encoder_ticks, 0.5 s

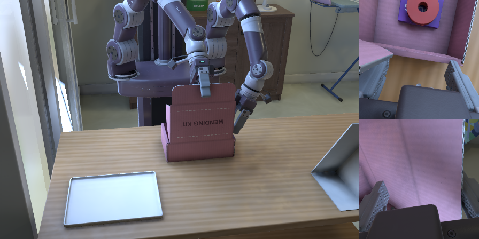R joints -38 18 10 102 -66 29 3, 519 40 991, 70 -2 -71, 71 0 70, 94. L joints 11 23 24 99 34 45 -129, 432 174 843, -1 -41 -91, -100 1 0, 80. Torso joints 599. Base. Camera 1639 -242 1514, -87 16 -46, 18 98 1
1618,2251,2160,3212,1296,2382,2077,94,2178,2305,2326,3175,2440,2558,577,80,599,0,0,2048

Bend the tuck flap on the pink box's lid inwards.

1615,2262,2335,3168,709,2510,2654,31,2173,2311,2328,3175,2434,2548,589,80,597,0,0,2048
